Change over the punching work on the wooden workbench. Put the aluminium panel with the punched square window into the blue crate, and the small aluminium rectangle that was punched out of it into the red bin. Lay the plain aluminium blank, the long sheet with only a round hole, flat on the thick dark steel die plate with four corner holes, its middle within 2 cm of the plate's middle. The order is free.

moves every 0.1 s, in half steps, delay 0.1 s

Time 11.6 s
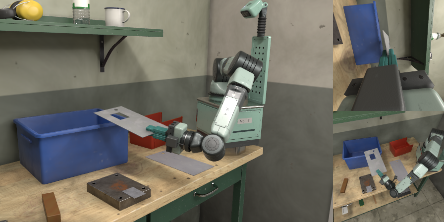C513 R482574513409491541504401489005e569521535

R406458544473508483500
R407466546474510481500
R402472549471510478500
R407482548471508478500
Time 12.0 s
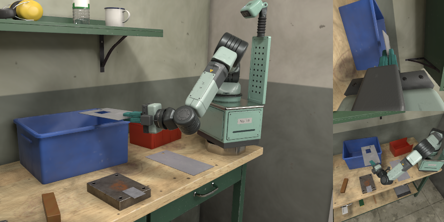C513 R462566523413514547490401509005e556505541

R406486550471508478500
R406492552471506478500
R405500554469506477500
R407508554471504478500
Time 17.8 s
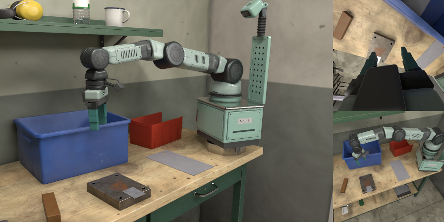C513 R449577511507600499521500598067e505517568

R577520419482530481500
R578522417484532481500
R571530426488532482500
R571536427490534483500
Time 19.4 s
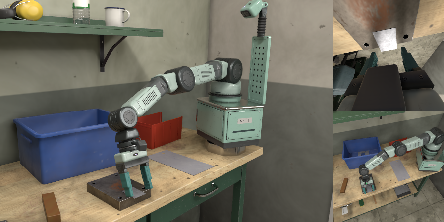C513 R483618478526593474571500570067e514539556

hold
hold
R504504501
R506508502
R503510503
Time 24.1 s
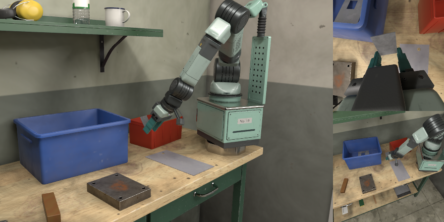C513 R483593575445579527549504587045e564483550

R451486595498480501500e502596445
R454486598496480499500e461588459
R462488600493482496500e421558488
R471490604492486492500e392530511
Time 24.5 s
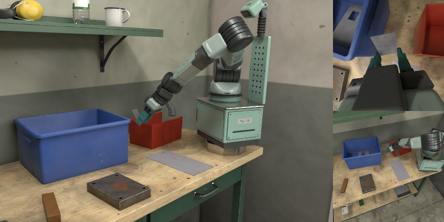C513 R473590595442580517535506593045e557500543

R486494608491492485500e379500537
R505500607491500479500e380476557
R528508605491508473500e391464571
R545514597492514469500e407464571
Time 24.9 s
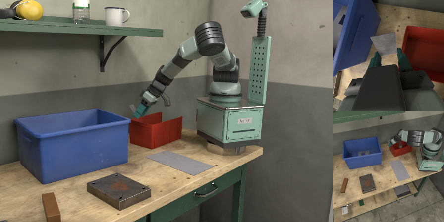C513 R471589618451587510533508594045e533497553

R559520584492518467500e423474565
R562528570492522469500e434492555
R565548560494522469500e432518546
R561570551495520472500e428546539
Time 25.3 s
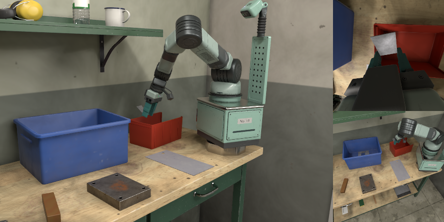C513 R483595635473596509547505588045e517495565

R543588534497514481500e433572528
R524598519497508489500e442588516
R513596507500504494500e457590507
R505584503501502498500e472578503
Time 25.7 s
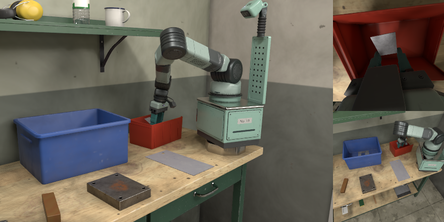C513 R492616641487599508555500584045e505512569

R500566500e483562502
R498550499500500500516e487548501
R500526500e494526500
hold
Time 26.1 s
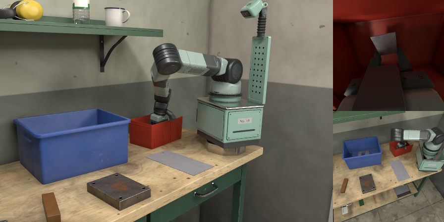C513 R492626641488599509555499583045e502522569

hold
hold
hold
hold
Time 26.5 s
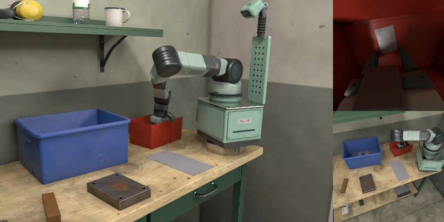C513 R492627641488599509555499583061e502522569

hold
R500468500
R500434500e515436498
R499406498500498500500e530414495
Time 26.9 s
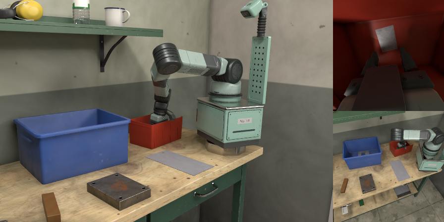C513 R492620641487599509555500583061e504516569

R497394495504496501500e544402491
R491392487508488502500e564404477
R487398478514480504500e582420464
R484424473520472503500e585452452
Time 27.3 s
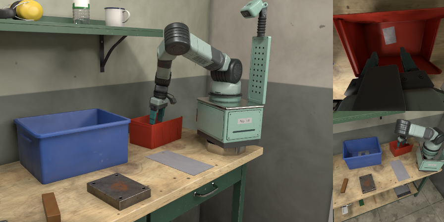C513 R490598639485598513548496588061e517496565

R479450468522468504500e578480448
R479470463524468504500
R479478461524466504481
R480484464523468506500
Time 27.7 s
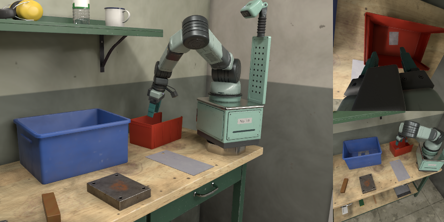C513 R486590632478594524527482595061e532494554

R479488461523468506500
R481492460521468506500e563528458
R482494458523466506500
R486496459523468506500
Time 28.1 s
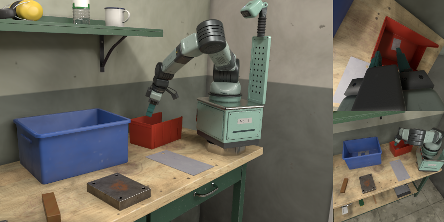C513 R482588623467588533506467594042e546499546

R487500455523468506500
R490502452523468508500e573548465
R495504449525468509500e581558465
R502506447525470509500e591560470
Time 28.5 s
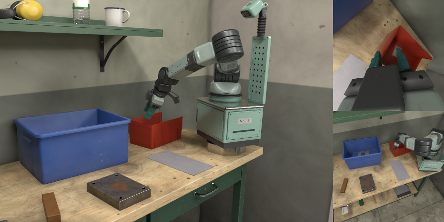C513 R480588613454580538486451586042e561509539

R509512440524470510500e601564477
R521516435524470512500e616566485
R532520432524470512500e627564496
R545522431524472512500e629552511
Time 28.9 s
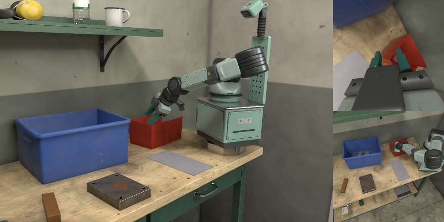C513 R485591598437567540473434570042e585522536

R555526432524470510500e628536523
R561526433525468509500e618516531
R561526440523470506500e594492535
R566528439524470502500e564458531
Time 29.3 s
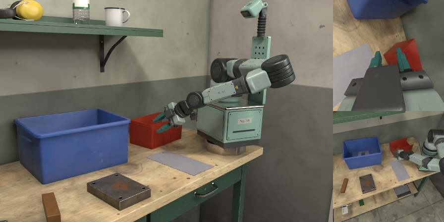C513 R497596586426557536465422552042e609526542

R565526442524470502500e523424523
R565528442522468502500e504424516
R567532449525468500500e509454515
R565544449523468500500
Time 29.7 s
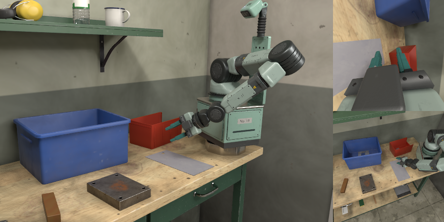C513 R512603573417550526456414525042e613513546

R559552456520472501500
R544562466516480500500
R523564481510488501500
R511560490
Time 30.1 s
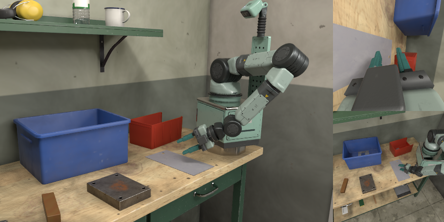C513 R520615568414547520454412511042e617521546

R505546497
R500524500
R500508500
hold
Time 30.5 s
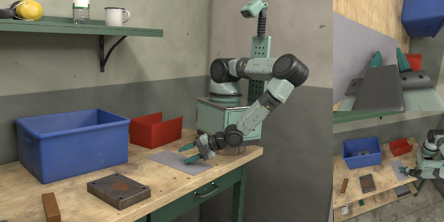C513 R521621567414547520454412511042e617527546

hold
R500504500
R500508500
R500512500
R500508500
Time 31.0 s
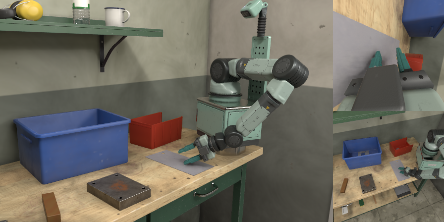C513 R521622567414547520454412511042e617528546

R500506494
R496506482
R493506463
R491504448
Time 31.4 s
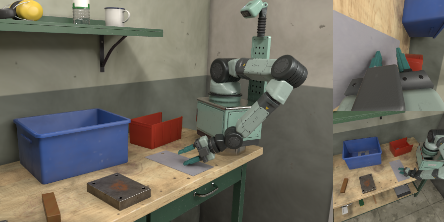C513 R520622564414546520455411510041e614526544

R491504440499498498500
R489506437
R490506435
R489504439
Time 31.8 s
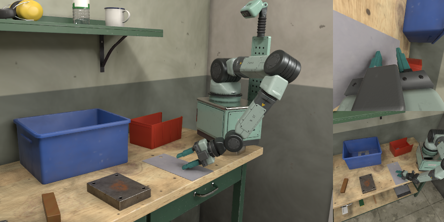C513 R518622552414547520454412510041e606522541

R491504440498498499500
R489504437
R489506437
R488506437501498498500
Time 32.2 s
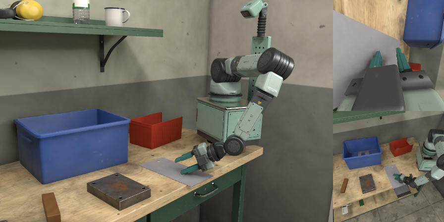C513 R516622539414546519455411510041e599521539

R490504442
R492504452
R495506470
R498506485498498499500
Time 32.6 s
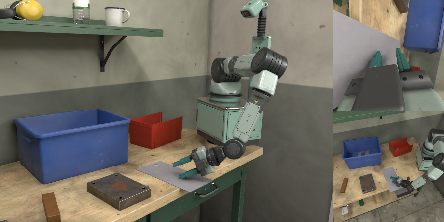C513 R514622530414547519454411509041e594521537

hold
hold
R513482497
R528464495
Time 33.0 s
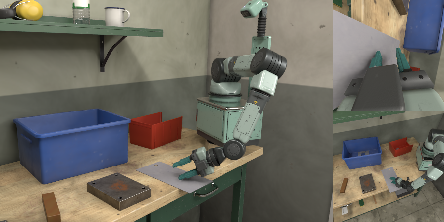C513 R515621530414547519454412509042e594520538

R558464490
R582480488501498504500
R599492485503492511500
R597502484504486518500
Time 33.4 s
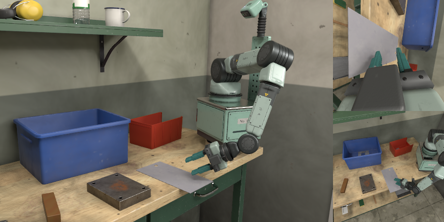C513 R530616527412544516457410508042e604515541

R598514482501480519500
R590522480501476519500
R575532482501476521500
R547538487501482521500
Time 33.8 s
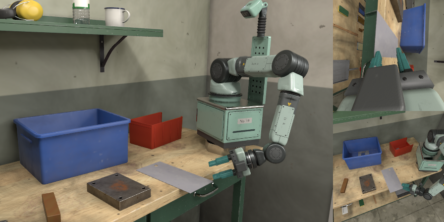C513 R549620524405530502470405501042e620526547

R517540492499488520500
R495534495499494518500
R492520498
hold
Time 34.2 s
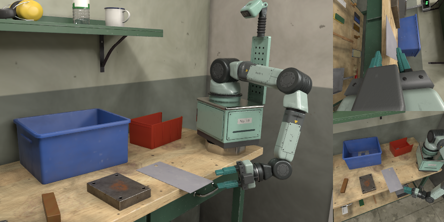C513 R551627522402518497482402500042e624540549

R500500500500500500500
hold
R496500499499500502488
R482502499499500510500
R465506499501500519500
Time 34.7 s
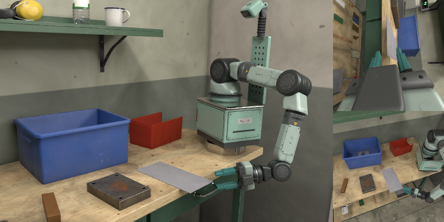C513 R549627522401516497484401500030e623542549

R449508499500500523500
R440506499500500523500
R446502500500500515500
R457502499500500508500
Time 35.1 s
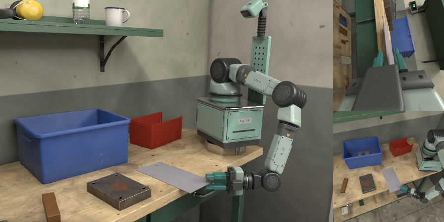C513 R537628522400500497500400500030e619553549

R478500498
hold
R500500500
hold
R500500500500500500470
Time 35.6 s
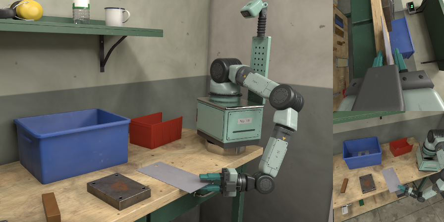C513 R535628522400500497500400500030e618555548

hold
hold
hold
hold
